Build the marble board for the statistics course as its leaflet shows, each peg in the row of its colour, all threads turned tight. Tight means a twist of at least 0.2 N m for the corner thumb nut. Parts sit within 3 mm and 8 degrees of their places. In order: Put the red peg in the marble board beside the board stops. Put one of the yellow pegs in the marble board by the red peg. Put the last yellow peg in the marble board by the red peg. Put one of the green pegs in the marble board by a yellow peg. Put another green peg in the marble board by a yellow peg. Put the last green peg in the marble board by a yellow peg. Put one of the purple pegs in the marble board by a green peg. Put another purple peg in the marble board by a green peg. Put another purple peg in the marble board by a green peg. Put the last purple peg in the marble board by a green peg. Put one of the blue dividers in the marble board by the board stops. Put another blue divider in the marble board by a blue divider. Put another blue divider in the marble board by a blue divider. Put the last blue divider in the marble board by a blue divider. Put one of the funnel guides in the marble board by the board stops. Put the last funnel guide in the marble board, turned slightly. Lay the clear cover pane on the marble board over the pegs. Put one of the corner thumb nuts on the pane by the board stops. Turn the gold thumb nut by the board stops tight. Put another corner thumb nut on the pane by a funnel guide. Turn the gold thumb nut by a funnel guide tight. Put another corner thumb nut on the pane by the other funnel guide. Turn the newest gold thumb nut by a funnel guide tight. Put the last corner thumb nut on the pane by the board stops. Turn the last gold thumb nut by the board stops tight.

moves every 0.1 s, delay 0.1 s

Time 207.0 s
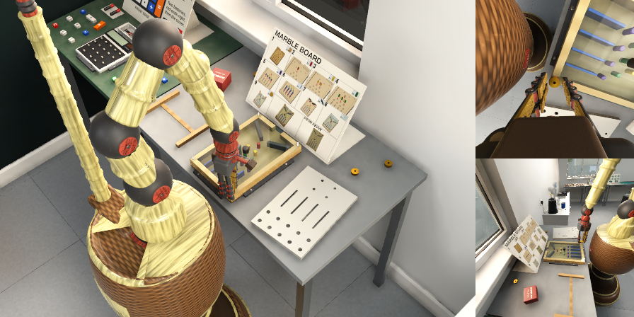C550 R479860518500600500536500593033e450694493

R500499499500441500500
R500498499500446500500
R500498499500466500500
hold
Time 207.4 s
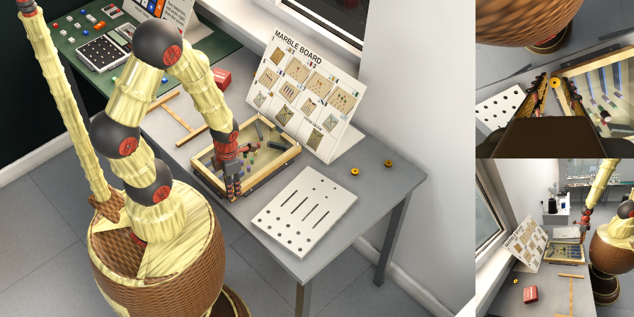C550 R479860518500600500456500590033e450694493

hold
hold
R499499498500500500486
hold
R500499499
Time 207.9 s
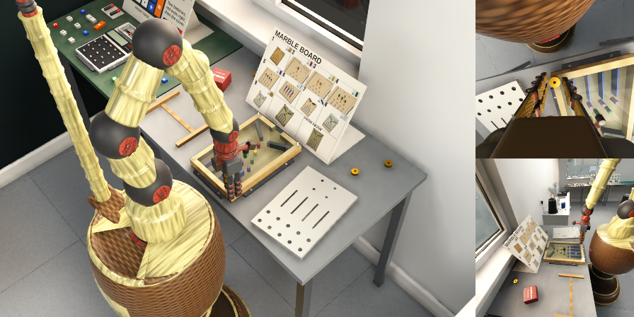C550 R479860518500600500452500588033e450694493

R500499499500501500500
R500499499500502500500
R500499499500506500500
R500499499501526500500
